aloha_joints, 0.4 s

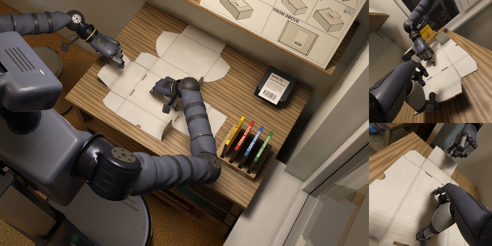R joints 39 31 -61 81 77 -56 -52, 492 -77 792, 1 0 -100, 10 99 0, 74, tips 15 -14 122, 15 106 123, 6 43 74, -10 40 66, -21 39 59. L joints 50 47 -76 81 123 -49 -84, 493 144 846, 2 -29 -96, -4 96 -29, 27, tips 16 -19 106, 16 -79 108, 6 -44 74, -10 -40 66, -21 -39 60. Torso joints 761. Base. Camera -125 -498 2228, 37 19 -91, 52 -85 3
[0.869, 0.816, -1.318, 1.419, 2.148, -0.849, -1.469, 0.28, 0.016, -0.019, 0.106, 0.016, -0.079, 0.108, 0.006, -0.044, 0.074, -0.010, -0.040, 0.066, -0.021, -0.039, 0.060, 0.689, 0.533, -1.071, 1.419, 1.348, -0.977, -0.913, 0.77, 0.015, -0.014, 0.122, 0.015, 0.106, 0.123, 0.006, 0.043, 0.074, -0.010, 0.040, 0.066, -0.021, 0.039, 0.059, 0.761, 0.000, 0.000, 0.000]

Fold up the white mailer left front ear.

[0.878, 0.906, -1.399, 1.589, 2.015, -0.746, -1.303, 0.32, 0.016, -0.015, 0.108, 0.016, -0.078, 0.108, 0.007, -0.044, 0.074, -0.010, -0.040, 0.066, -0.021, -0.040, 0.060, 0.673, 0.514, -1.075, 1.364, 1.367, -0.963, -0.964, 0.61, 0.013, -0.007, 0.123, 0.015, 0.107, 0.123, 0.006, 0.043, 0.074, -0.010, 0.040, 0.066, -0.021, 0.039, 0.059, 0.760, 0.000, 0.000, -0.001]
